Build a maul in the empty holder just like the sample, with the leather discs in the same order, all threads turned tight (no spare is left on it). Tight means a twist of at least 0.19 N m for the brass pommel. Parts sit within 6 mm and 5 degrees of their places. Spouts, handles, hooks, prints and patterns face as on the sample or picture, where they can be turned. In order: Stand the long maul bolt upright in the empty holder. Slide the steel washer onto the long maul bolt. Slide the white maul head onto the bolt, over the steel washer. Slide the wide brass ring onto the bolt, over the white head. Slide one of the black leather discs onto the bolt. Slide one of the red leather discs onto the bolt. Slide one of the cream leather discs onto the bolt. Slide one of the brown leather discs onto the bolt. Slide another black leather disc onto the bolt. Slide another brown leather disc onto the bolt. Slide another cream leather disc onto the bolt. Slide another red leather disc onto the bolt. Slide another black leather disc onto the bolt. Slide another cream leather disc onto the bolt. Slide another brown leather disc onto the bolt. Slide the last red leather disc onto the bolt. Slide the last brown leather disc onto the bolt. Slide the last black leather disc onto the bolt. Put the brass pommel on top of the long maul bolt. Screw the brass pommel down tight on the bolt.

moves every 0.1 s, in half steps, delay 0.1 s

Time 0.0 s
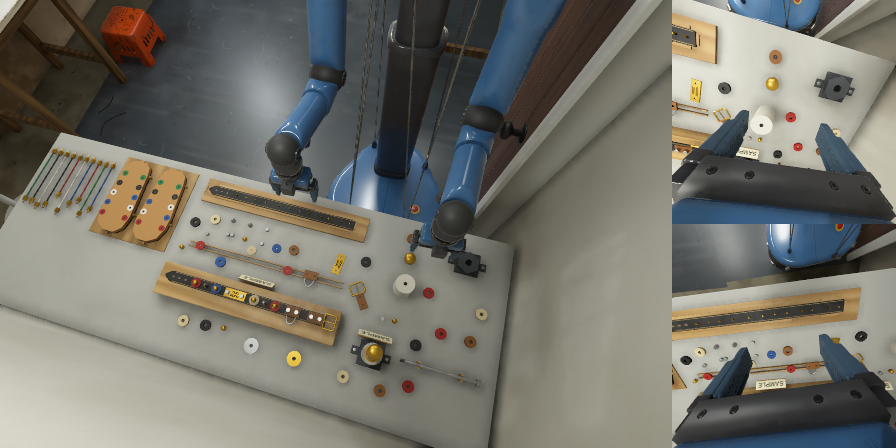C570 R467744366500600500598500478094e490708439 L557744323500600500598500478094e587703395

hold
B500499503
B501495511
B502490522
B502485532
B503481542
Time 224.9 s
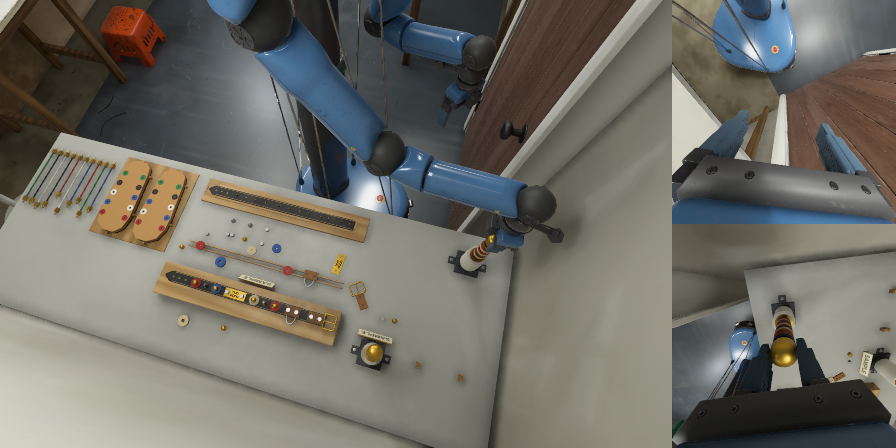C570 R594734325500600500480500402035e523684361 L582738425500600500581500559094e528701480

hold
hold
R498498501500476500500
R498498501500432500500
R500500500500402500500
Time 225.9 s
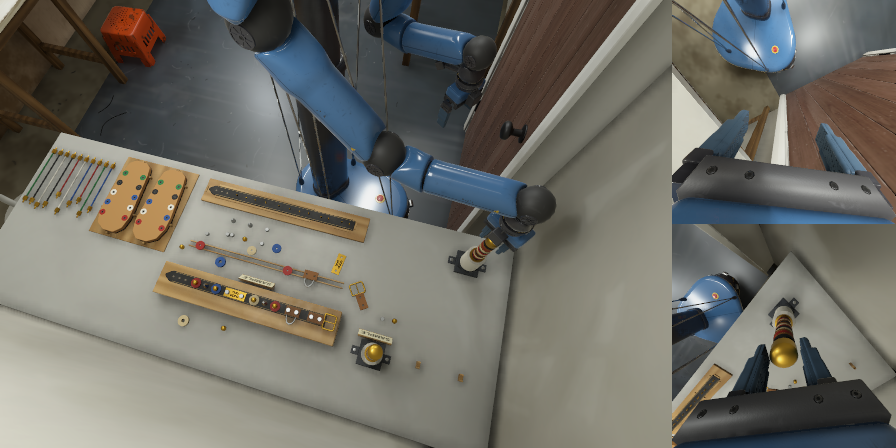C570 R594734325500600500564500423044e523684361 L582738425500600500581500559094e528701480

R500500500500464500500
R500500500500464500500
R500500500500448500500
R500498500500420500500
R498498501500400500500
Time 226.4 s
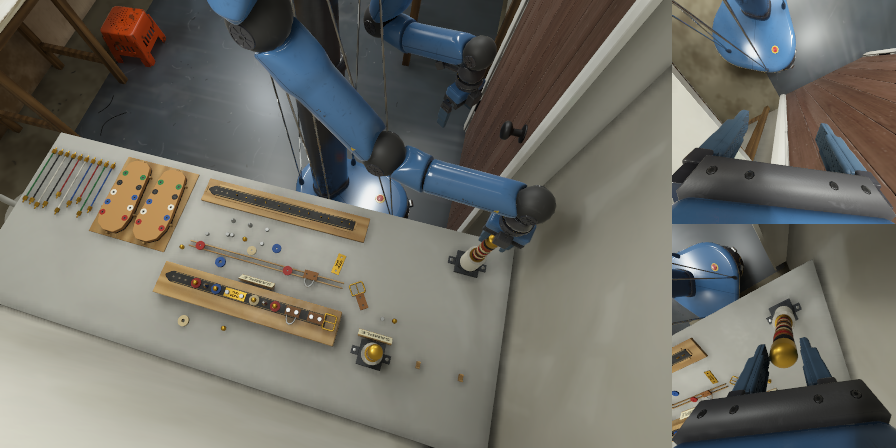C570 R594734325500600499589500454044e523684361 L582738425500600500581500559094e528701480

R498500501501394502500
R500500500501408502500
R501498502500436500500
R501500502500456500500
R500500500500464500500
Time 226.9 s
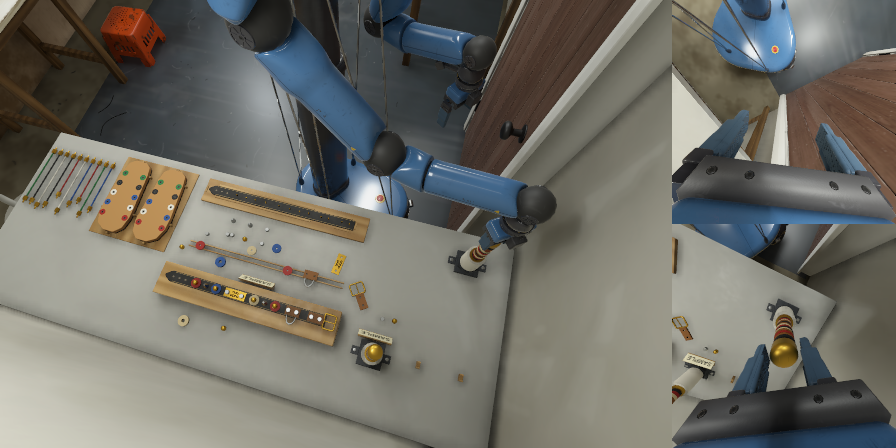C570 R594734325500600500594500535044e523684361 L582738425500600500581500559094e528701480

R499500498500466500500
R500500500500466500500
R500500500500448500500
R500498500500418500500
R500498500500400500500
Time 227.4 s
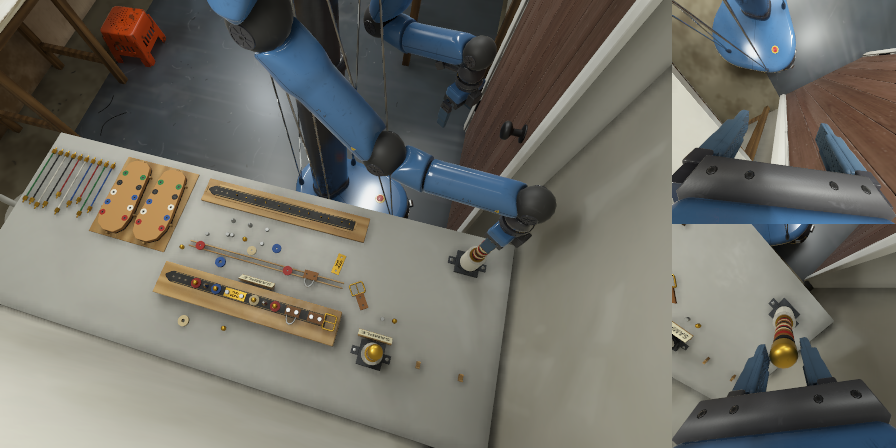C570 R594734325500600500573500568044e523684362 L582738425500600500581500559094e528701480

R500500500500394500500
R498500501500392500500
R498500501500392500500
R500500500500392500500
R500500500500392500500
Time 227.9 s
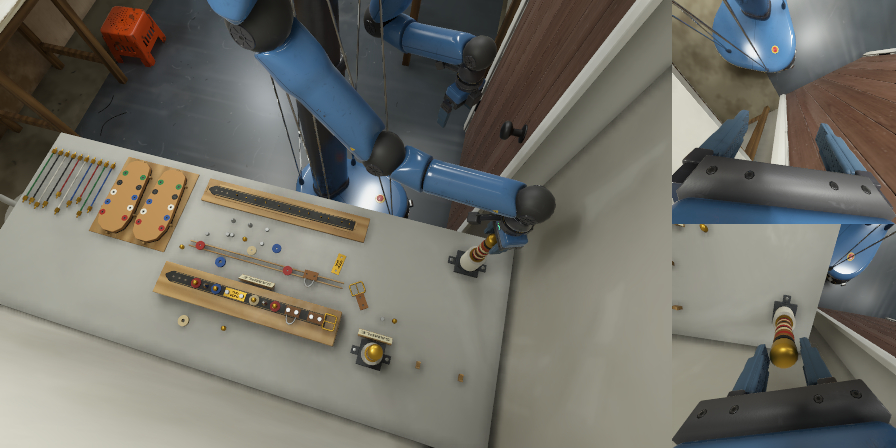C570 R594734326500600500483501599044e522684362 L582738425500600500581500559094e528701480

R500498500500408500500
R500498500500436500500
R500500500500456500500
R500500500500464500500
R500500500500466500500
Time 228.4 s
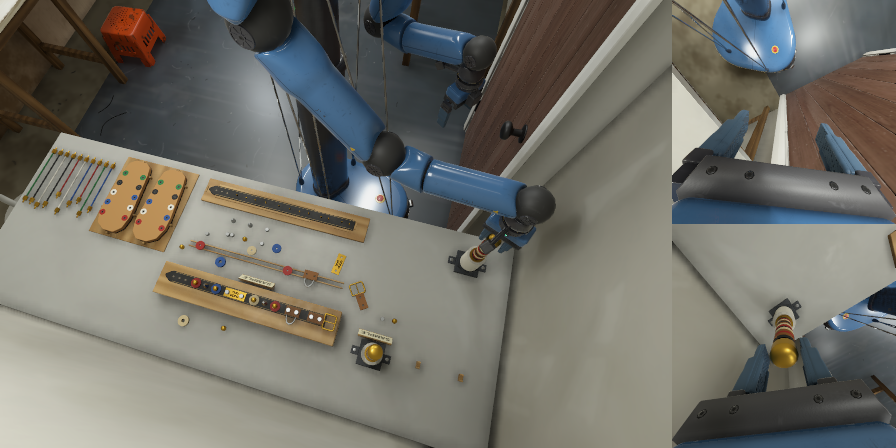C570 R594734325500600500421500561044e522684361 L582738425500600500581500559094e528701480

R500498500500464500500
R500498500500448500500
R500500500500420500500
R501500502500400500500
R501500502500392500500
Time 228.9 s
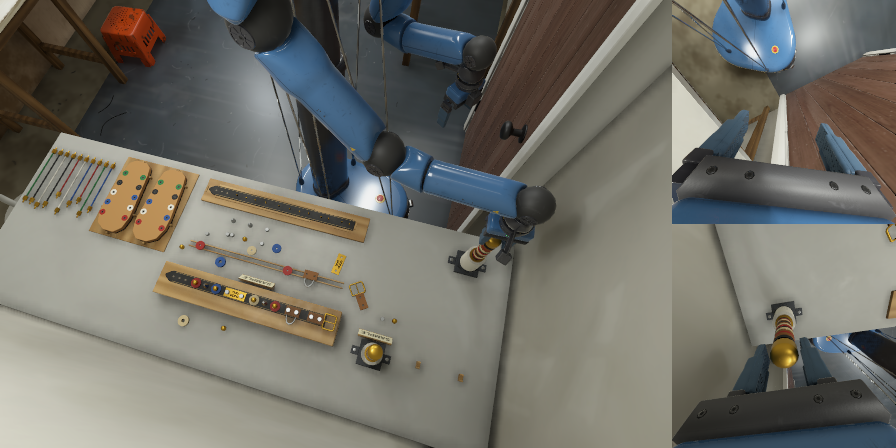C570 R594734325500600500401500516044e523684361 L582738425500600500581500559094e528701480

R498500501500392500500
R498500501500392500500
R500498500500416500500
R500498500500460500500
hold
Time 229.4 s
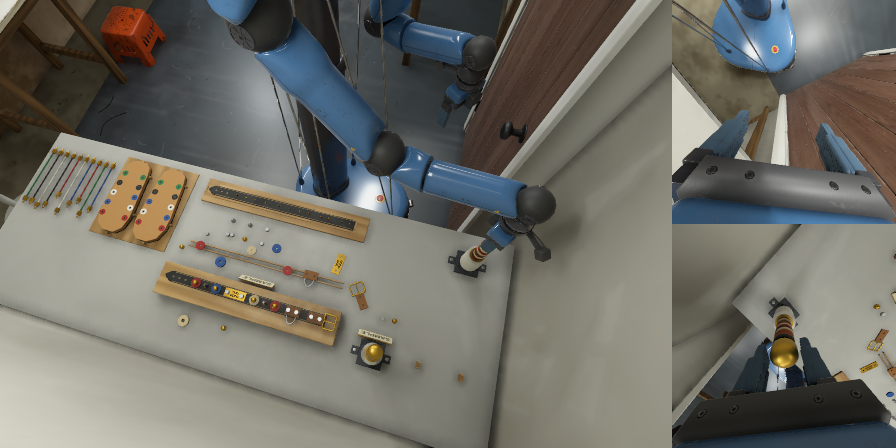C570 R594734326500600500430500429044e523684361 L582738425500600500581500559094e528701480

hold
R500500500500500500480
hold
hold
hold
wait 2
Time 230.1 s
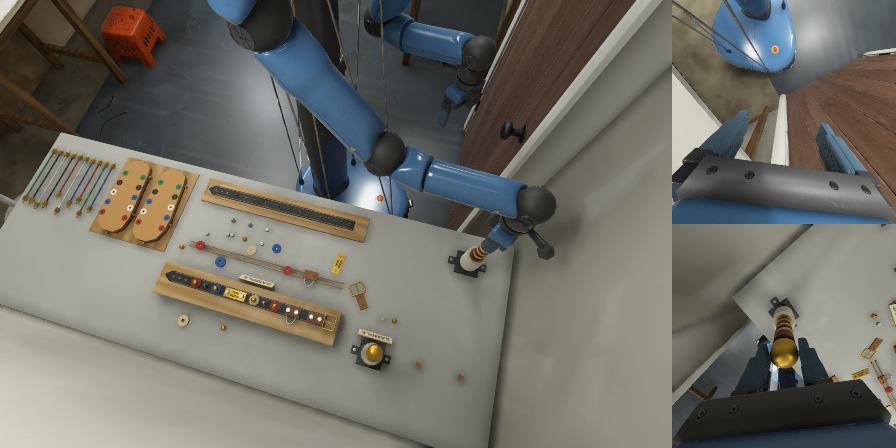C570 R594734326500600500433500426035e523684361 L582738425500600500581500559094e528701480

hold
hold
R500500500500508500500
R500500500500524500500
R500500500500534500500
R500500500500536500500
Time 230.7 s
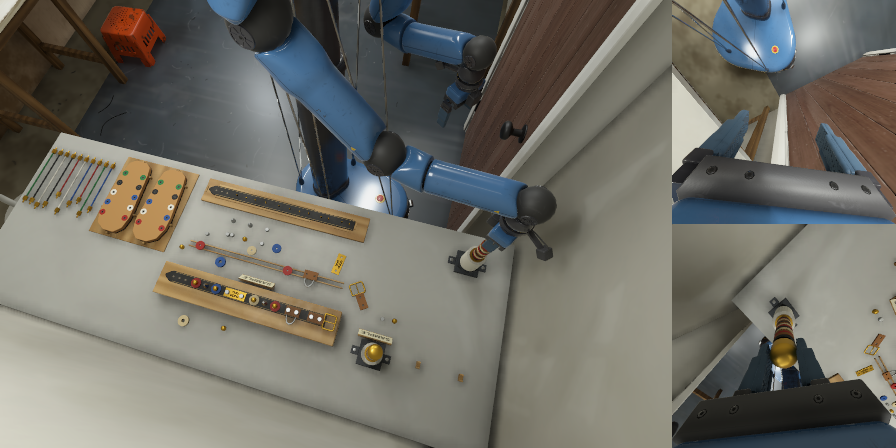C570 R594734326500600500427500431035e523684361 L582738425500600500581500559094e528701480

R500500500500536500500
R500500500500536500500
R500500500500552500500
R500500500500580500500
R500500500500584500500
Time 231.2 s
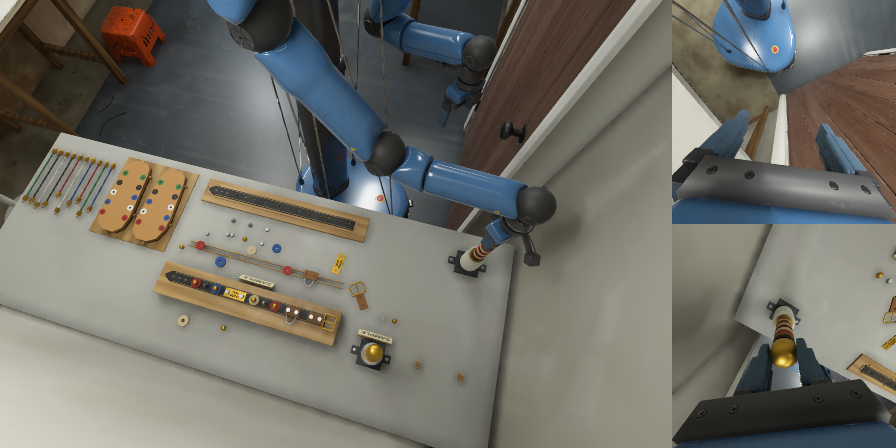C570 R594734325500600500406500465035e523684361 L582738425500600500581500559094e528701480

R500500500500562500500
R500500500500544500500
R500500500500536500500
R500500500500536500500
R500500500500536500500
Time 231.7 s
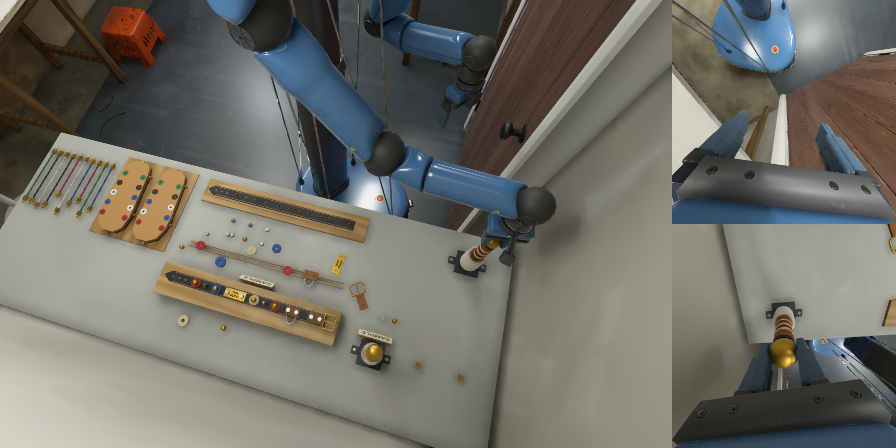C570 R594734325500600500402500520035e523684361 L582738425500600500581500559094e528701480

R500500500500552500500
R500500500500580500500
R500500500500600500500
R500500500500608500500
R500500500500592500500
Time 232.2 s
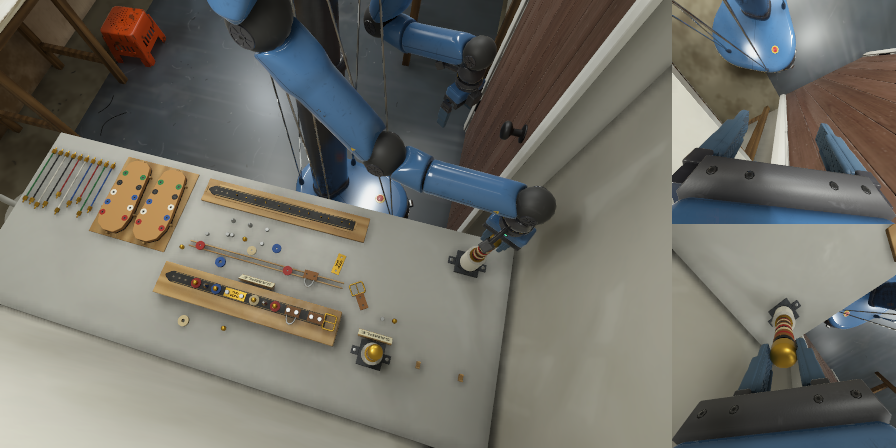C570 R594735325500600500433500574035e523684361 L582738425500600500581500559094e528701480

R500500500500562500500
R500500500500542500500
R500500500500536500500
R500500500500536500500
R500500500500536500500
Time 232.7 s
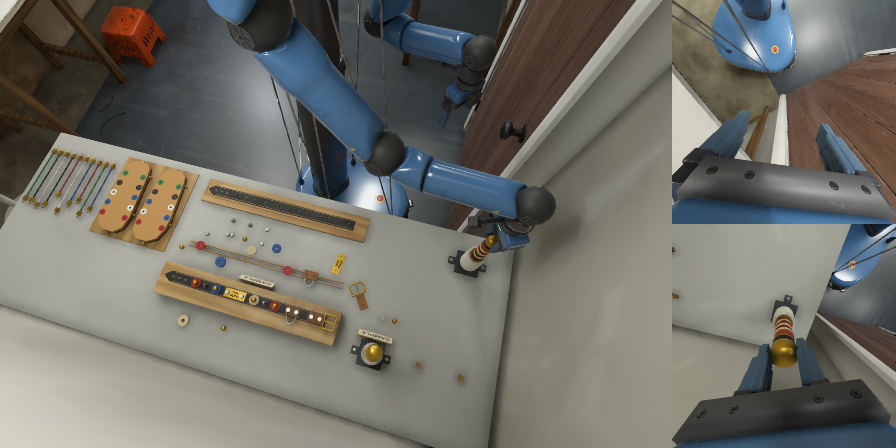C570 R594735325500600500486500599035e523684361 L582738425500600500581500559094e528701480

R500500500500494500500
hold
hold
hold
hold
R500500500500542500500
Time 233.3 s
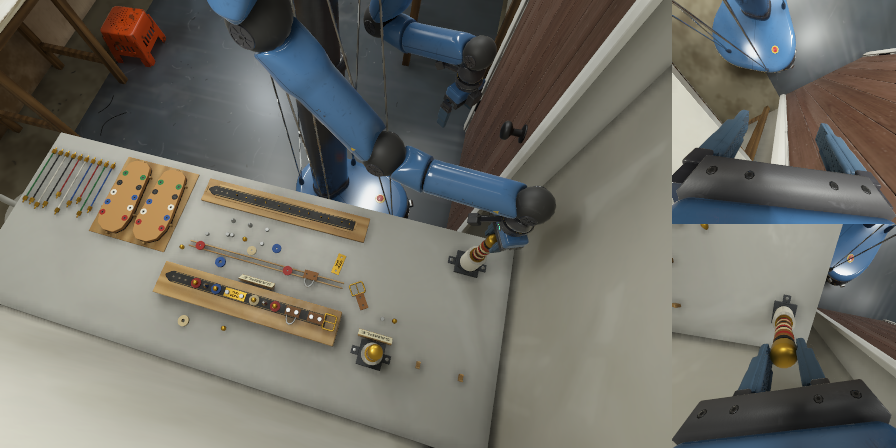C570 R594735325500600500491500600035e523684361 L582738425500600500581500559094e528701480

R500500500500584500500
R500500500500598500500
R500500500500600500500
R500500500500600500500
R500500500500600500500
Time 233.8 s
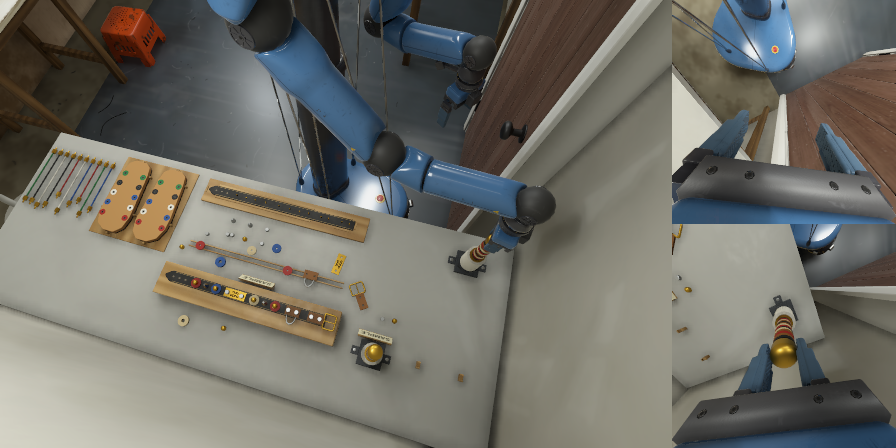C570 R594735325500600500556500583035e523684361 L582738425500600500581500559094e528701480

R498500501500602500500
R498500501500602500500
R500500500500600500500
R500500500500600500500
R500500500500600500500
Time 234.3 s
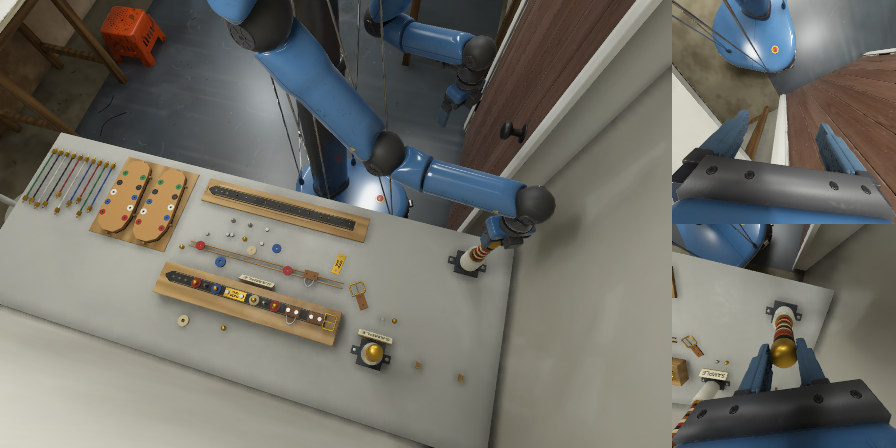C570 R594735325500600500600500502035e523684361 L582738425500600500581500559094e528701480

R500500500500600500500
R500500500500602500500
R498500501500602500500
R498500501500600500500
R500500500500600500500
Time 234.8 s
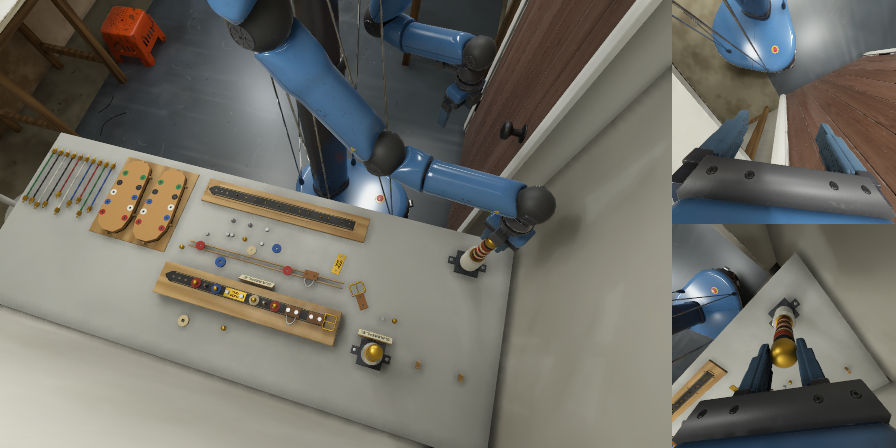C570 R594735325500600500559500419035e523684361 L582738425500600500581500559094e528701480

R500500500500600500500
R500500500500594500500
R500500500500558500500
R500500500500520500500
R500500500500504500500
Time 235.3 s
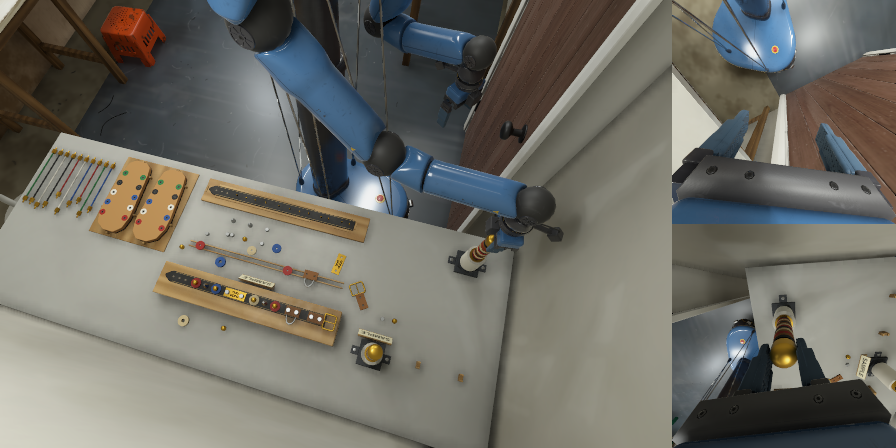C570 R594735325500600500482500402035e523684361 L582738425500600500581500559094e528701480

hold
R500500500500500500510
R498500501500500500509
hold
R500500500
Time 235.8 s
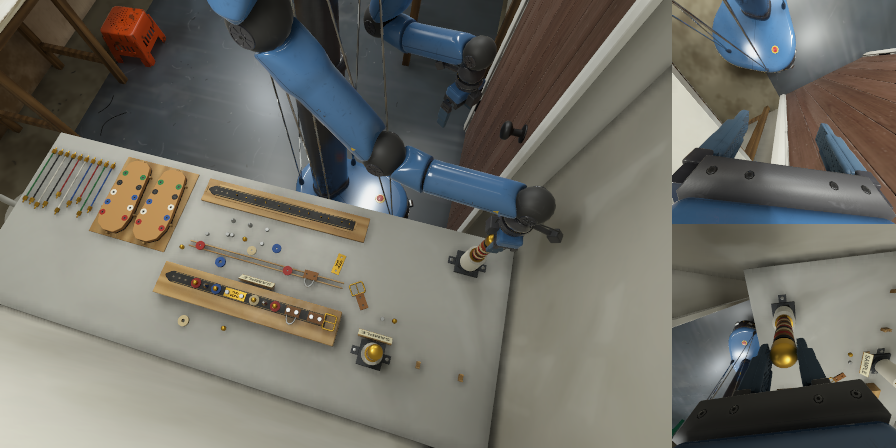C570 R593735326500600500480500402043e523684361 L582738425500600500581500559094e528701480

R500498500500492500500
R500498500500454500500
R500500500500414500500
R500500500500396500500
R500500500500392500500
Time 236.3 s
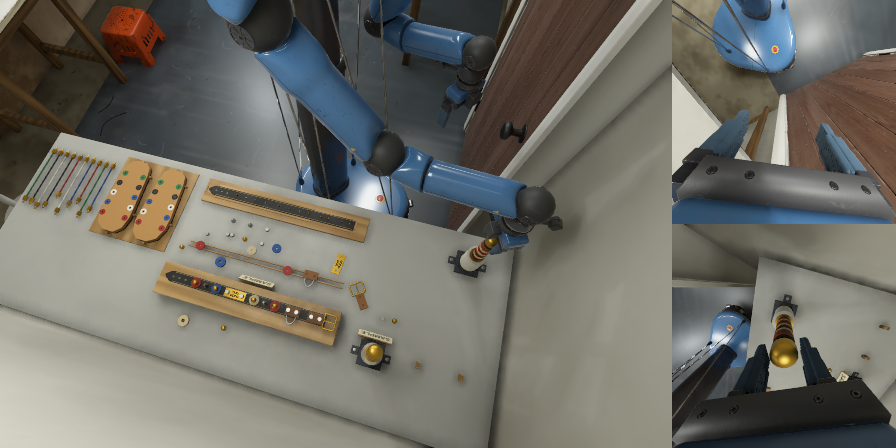C570 R593735325500600500523500403044e523684361 L582738425500600500581500559094e528701480

R500500500502392499500
R500500500502392499500
R500498500500392500500
R500498500500392500500
R500498500500392500500
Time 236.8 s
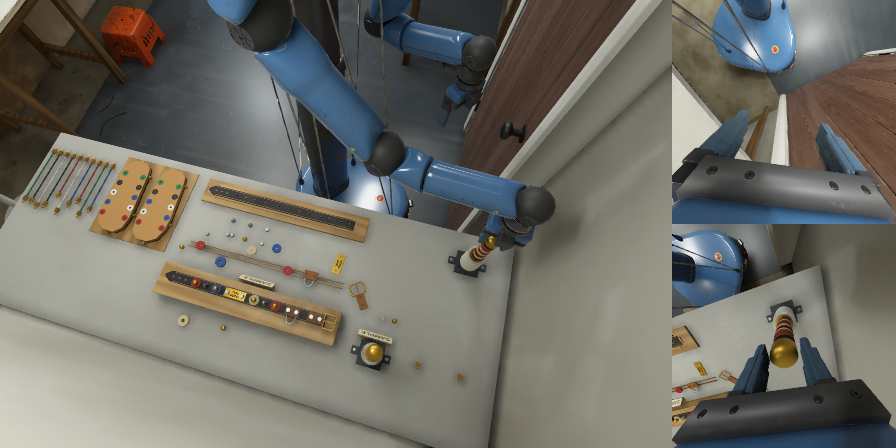C570 R594735325500600500595500470044e523684361 L582738425500600500581500559094e528701480

R498500501500392500500
R498500501500392500500
R500500500500392500500
R500500500500392500500
R500500500502390499500
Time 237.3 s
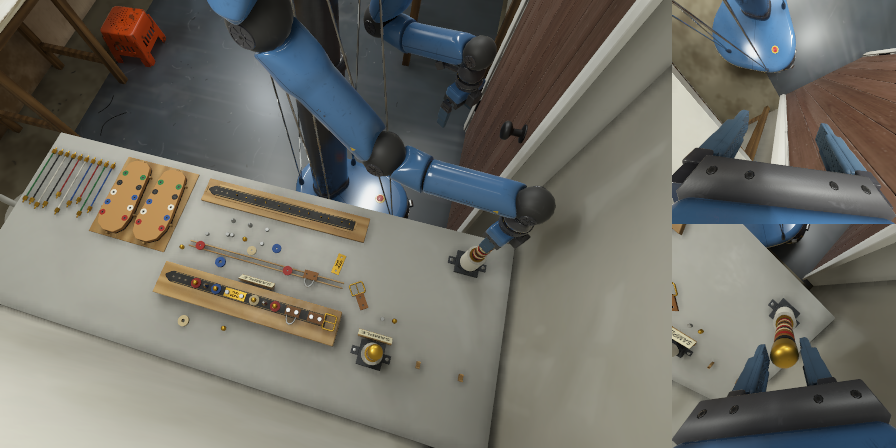C570 R593735325500600500582500558044e523684361 L582738425500600500581500559094e528701480

R500500500500390500500
R500498500500392500500
R500498500500392500500
R500500500500392500500
R500500500500392500500
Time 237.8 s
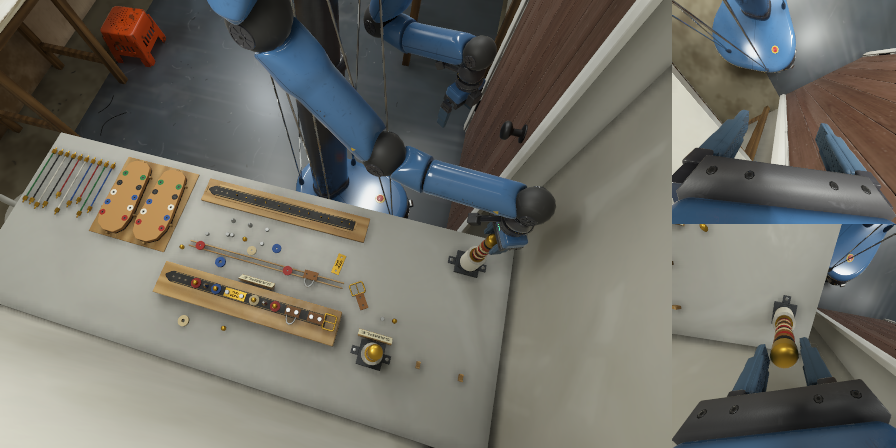C570 R594735325500600500482500598044e523684361 L582738425500600500581500559094e528701480

R500500500500392500500
R500498500500392500500
R498500501500392500500
R500500500500392500500
R500500500500392500500
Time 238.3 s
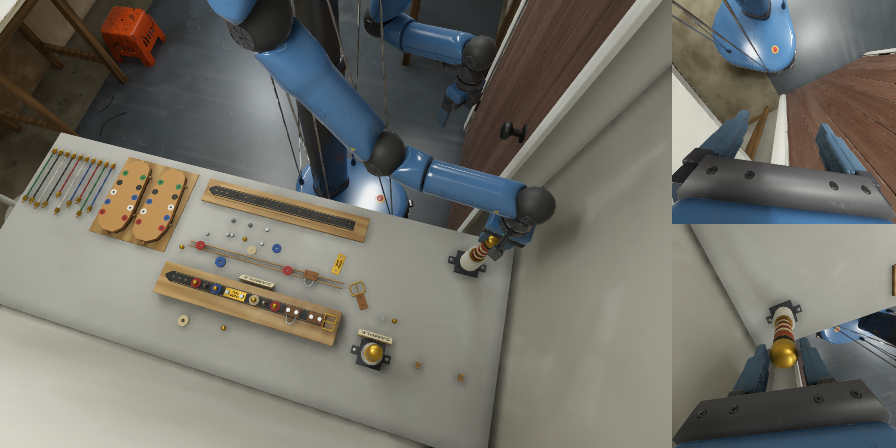C570 R593735325500600500407500536044e523684361 L582738425500600500581500559094e528701480

R500498500500392500500
R498500501500392500500
R500500500500392500500
R500500500500400500500
R500498500500438500500
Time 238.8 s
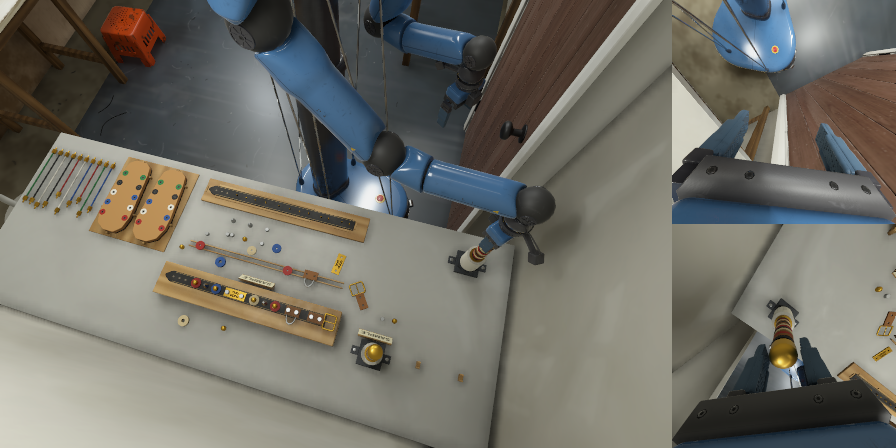C570 R593735325500600500421499439044e523684361 L582738425500600500581500559094e528701480

R500498500502478499500
hold
R500500500500500500480
hold
hold
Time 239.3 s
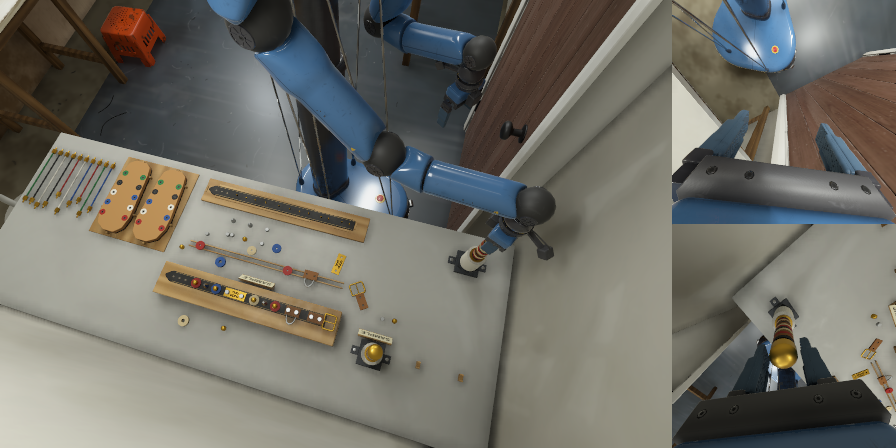C570 R594735325500600500433500425044e523684361 L582738425500600500581500559094e528701480

hold
hold
hold
R498500501500508500500
R498500501500546500500
R500500500500586500500
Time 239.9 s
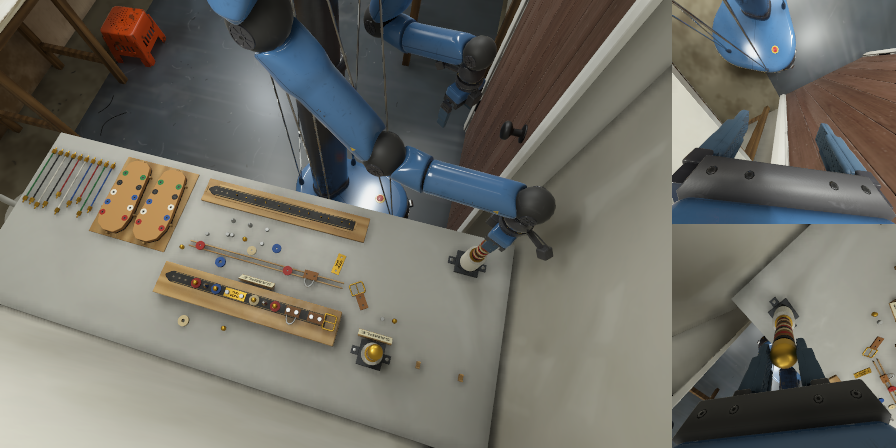C570 R593735325500600500428500430035e523684361 L582738425500600500581500559094e528701480

R500500500500604500500
R500500500500608500500
R500500500500608500500
R500500500498608501500
R500500500498610501500
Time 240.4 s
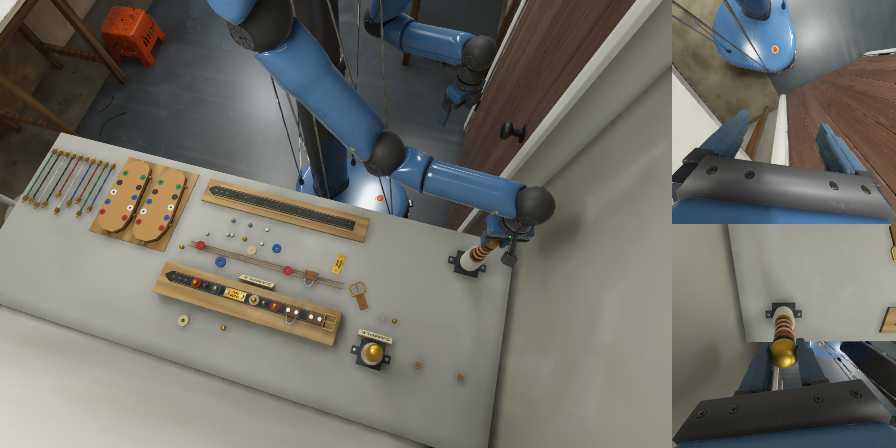C570 R593735325500600500402500521035e523684361 L582738425500600500581500559094e528701480

R500500500500610500500
R500500500500608500500
R500500500500608500500
R500500500500608500500
R500500500500608500500
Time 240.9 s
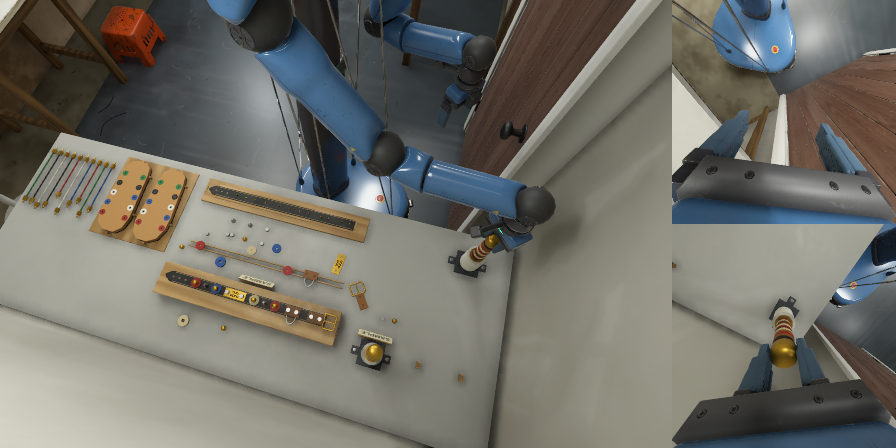C570 R594735325500600500468500595035e523684361 L582738425500600500581500559094e528701480

R500500500500608500500
R498500501500610500500
R498500501501608502500
R500500500501608502500
R500500500501608502500
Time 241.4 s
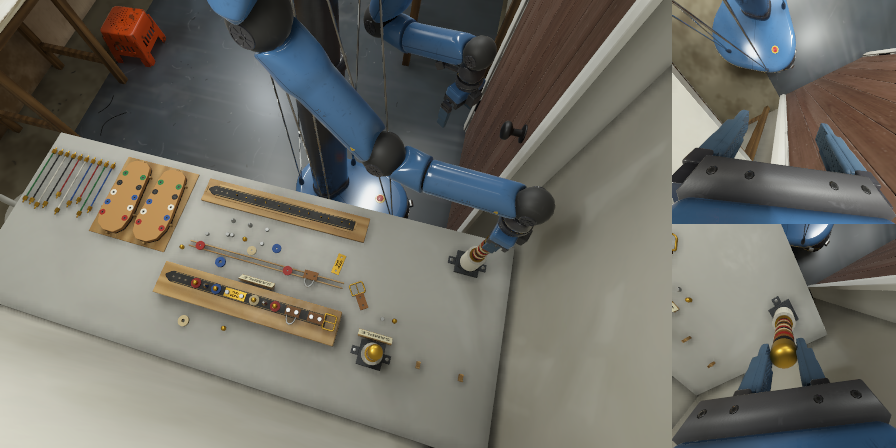C570 R594735326500600500564500577035e522684361 L582738425500600500581500559094e528701480

R500500500500608500500
R498500501500608500500
R498500501500610500500
R500500500501610502500
R500500500501608502500
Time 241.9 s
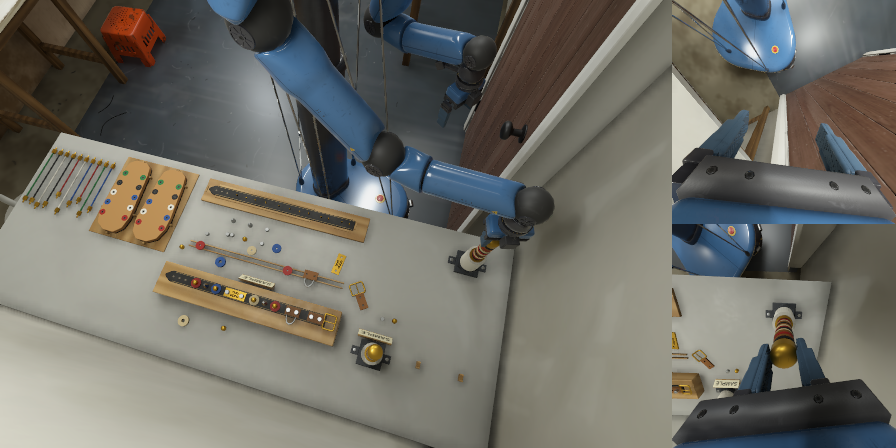C570 R594735326501600500599499484035e522685361 L582738425500600500581500559094e528701480

R498500501500608500500
R498500501500608500500
R500500500501608502500
R500500500501608502500
R498500501500608500500
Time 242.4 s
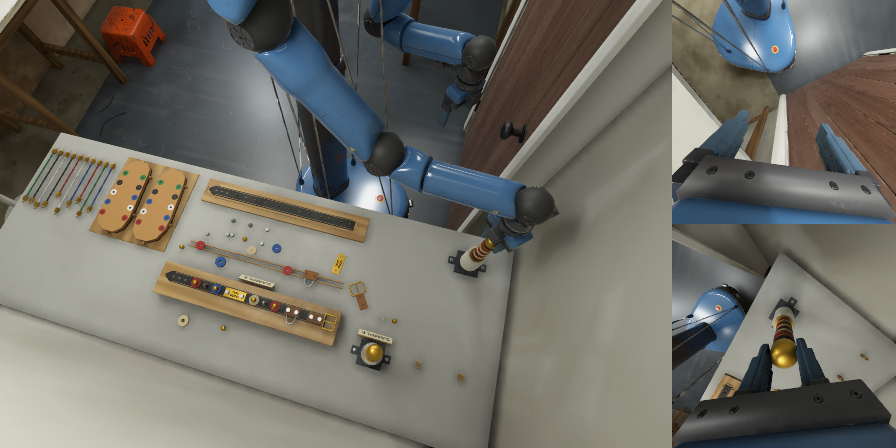C570 R594735325500600500538500407035e522684361 L582738425500600500581500559094e528701480

R498500501500602500500
R500500500501564502500
hold
R498500501500504500500
hold
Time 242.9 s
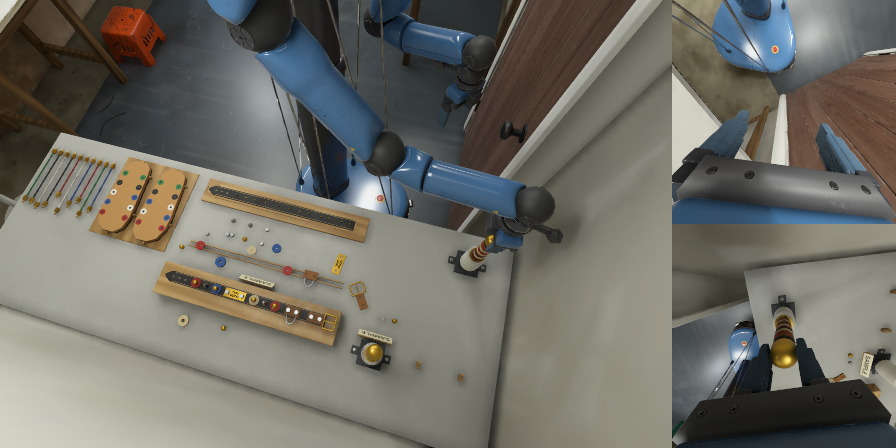C570 R594735325500600500480500402035e523684361 L582738425500600500581500559094e528701480

hold
R500500500500500500510
R500500500500500500509
hold
hold
R500498500500492500500
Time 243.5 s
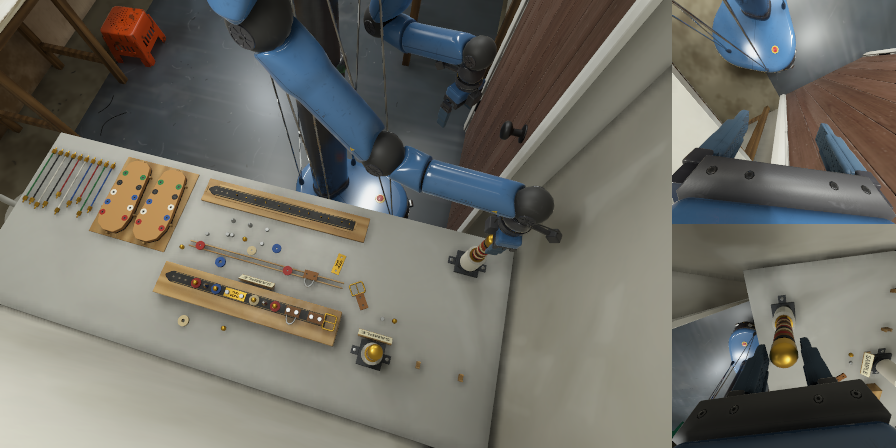C570 R593735326501600500479500402045e522685362 L582738425500600500581500559094e528701480

R500498500500454500500
R500498500500412500500
R500500500500394500500
R500500500501392502500
R500500500501392502500
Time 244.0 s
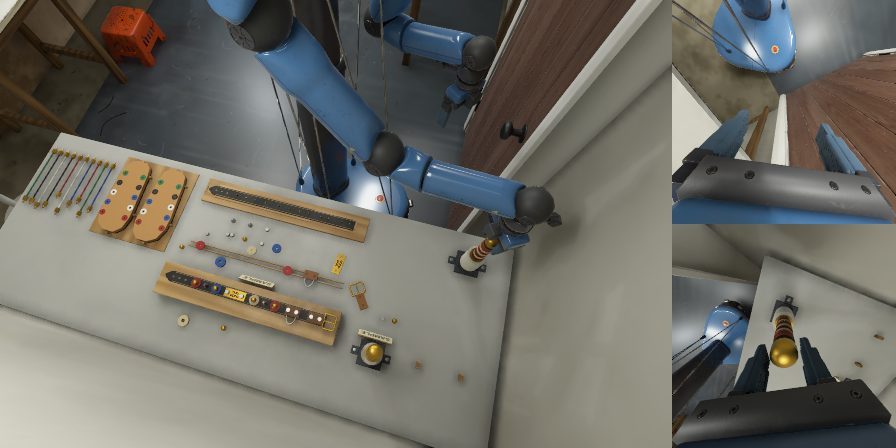C570 R594735325501600500533500406044e522685362 L582738425500600500581500559094e528701480

R500498500500392500500
R498500501500392500500
R498500501500392500500
R500500500502392499500
R500498500500396500500
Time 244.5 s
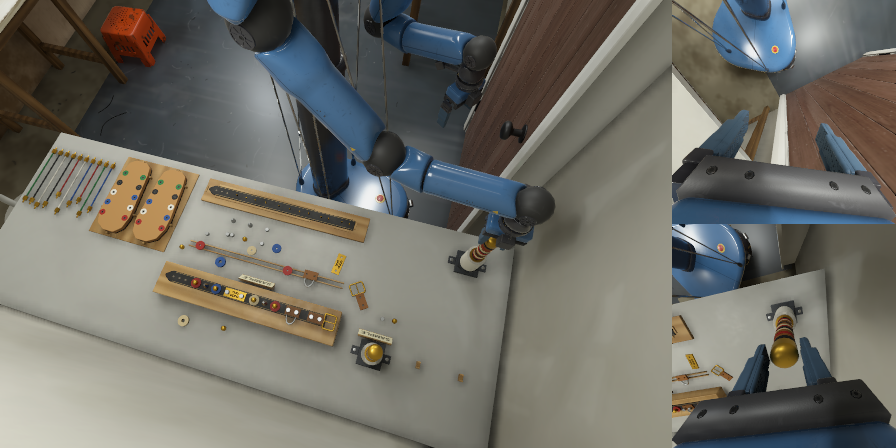C570 R593735325500600500598500480044e522684362 L582738425500600500581500559094e528701480

R500498500500422500500
R500500500500450500500
R500500500500462500500
R500500500500464500500
R500500500500464500500
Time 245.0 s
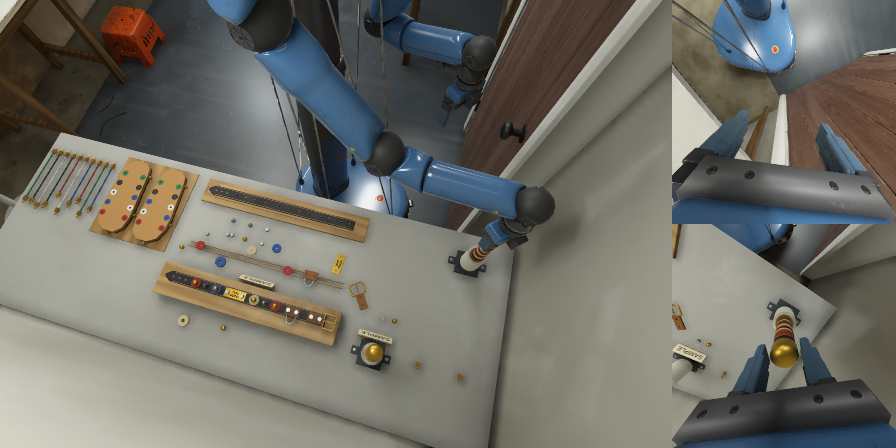C570 R593735325500600500589500545044e522684361 L582738425500600500581500559094e528701480

R500498500500460500500
R500498500500436500500
R500500500500412500500
R500500500500424500500
R498500501500450500500
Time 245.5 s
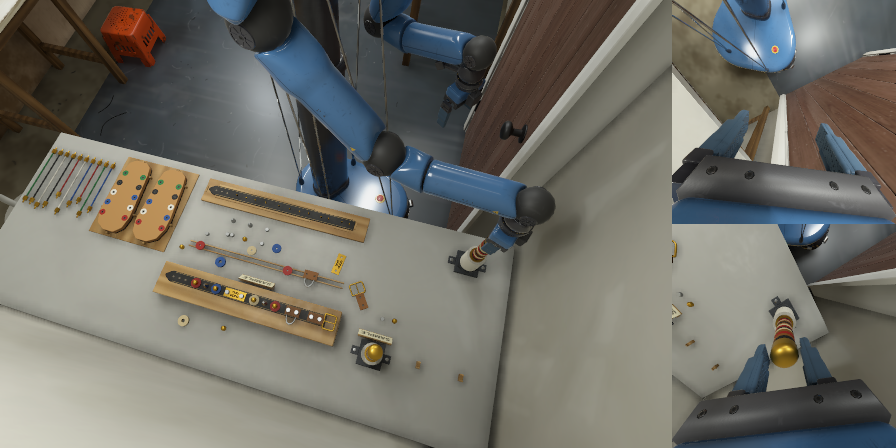C570 R594735325500600500553500585044e523684361 L582738425500600500581500559094e528701480

R498500501500462500500
R500500500500464500500
R500498500500464500500
R500498500500460500500
R500500500500434500500
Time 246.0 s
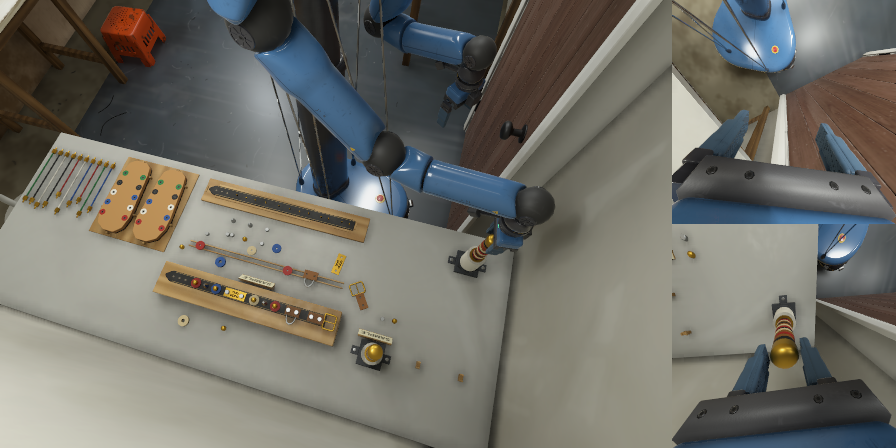C570 R593735325500600500514500599044e522684361 L582738425500600500581500559094e528701480

R500500500500408500500
R500500500500396500500
R500500500500392500500
R500498500500390500500
R501498502502392499500
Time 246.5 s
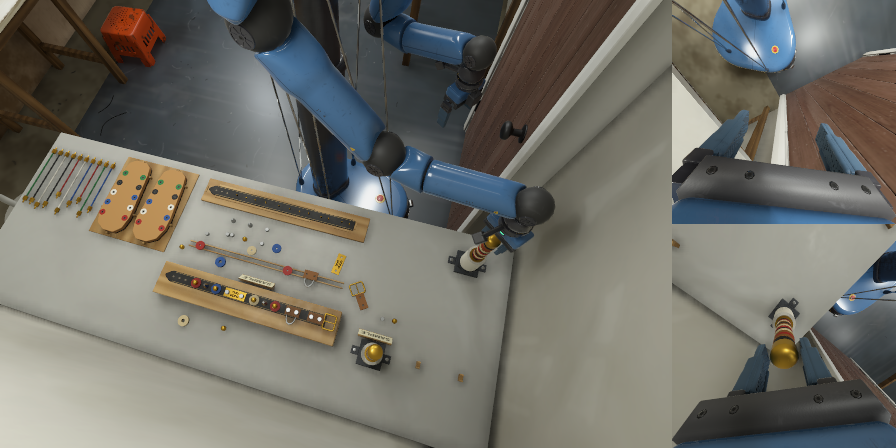C570 R593735325500600500436500577044e523684361 L582738425500600500581500559094e528701480

R501500502502392499500
R498500501499396498500
R498500501499422498500
R500500500500450500500
R500498500500462500500
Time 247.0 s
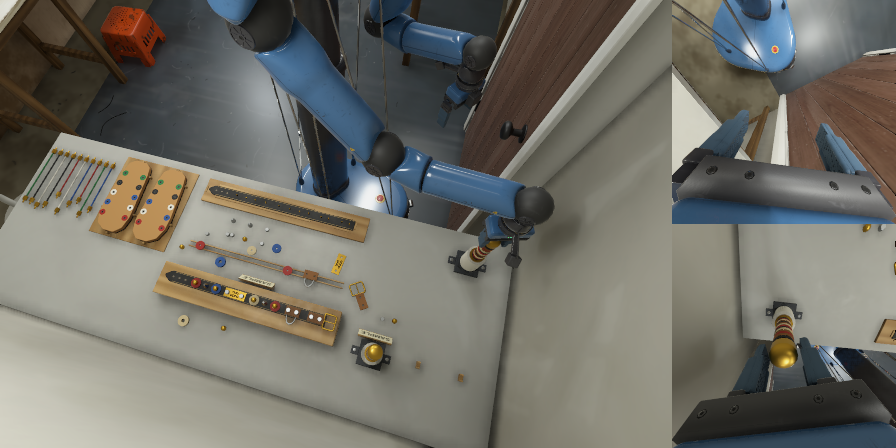C570 R593735326501600500400501494044e522685362 L582738425500600500581500559094e528701480

R500498500500464500500
R500500500500464500500
R500500500500460500500
R500500500500436500500
R500500500500416500500
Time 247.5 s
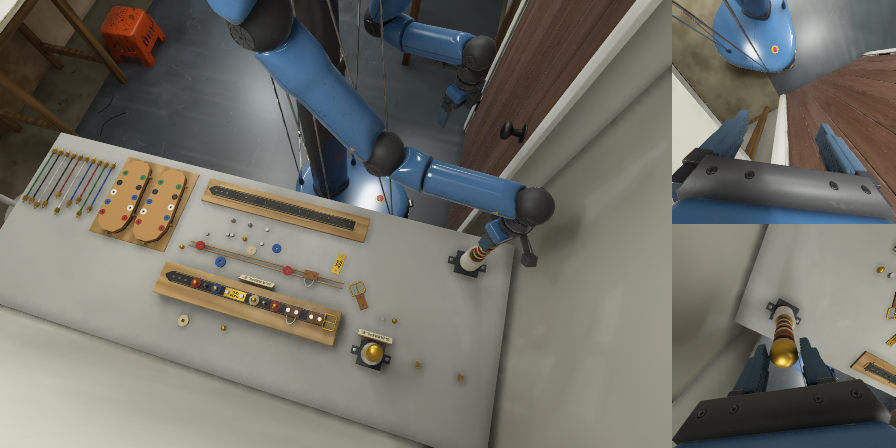C570 R594735326500600501409500458044e522684361 L582738425500600500581500559094e528701480

R500498500500440500500
R498498501500478500500
hold
R500500500500500500480
hold
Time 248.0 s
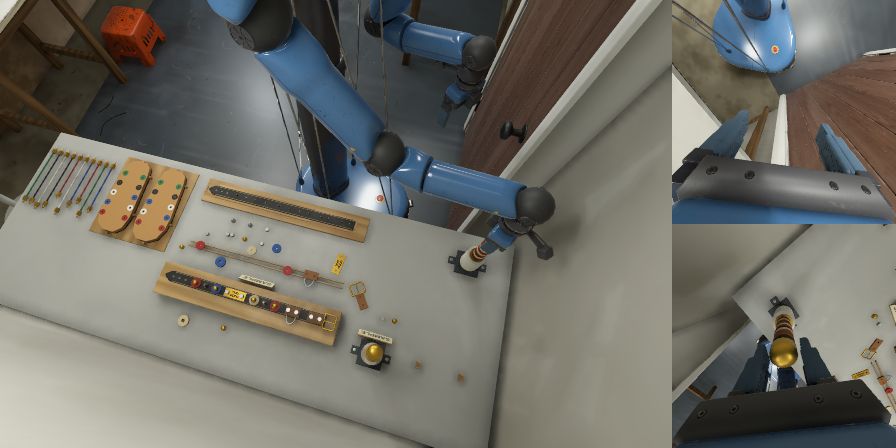C570 R593735326500600500434500425044e523684361 L582738425500600500581500559094e528701480

R500500500
hold
hold
hold
R500500500500508500500
R500500500500546500500
